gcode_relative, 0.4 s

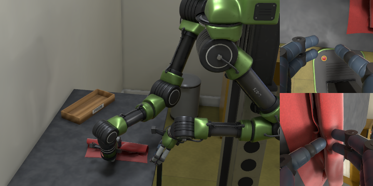R 420 22 32, -16 -82 -55, -11 -54 84, 8, tips 0 -9 142, 12 16 146, -12 15 146. L 256 135 73, 47 -7 -88, -15 -99 0, 24, tips 0 21 146, 12 -20 147, -12 -20 147. Base. Camera 318 1365 1025, 0 -88 -47, -100 0 0

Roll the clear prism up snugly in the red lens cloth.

T1 G91 G1 X1.9 Y11.6 Z13.4 A10.3 B-2.1 C-0.3 S7.5
T1 M100 (thumb) 0.0 -10.5 5.1
T1 M100 (index) 0.0 6.3 3.6
T1 M100 (middle) 0.0 8.0 4.2
T2 G91 G1 X0.4 Y-0.2 Z-0.1 A0.0 B0.0 C0.0 S24.6
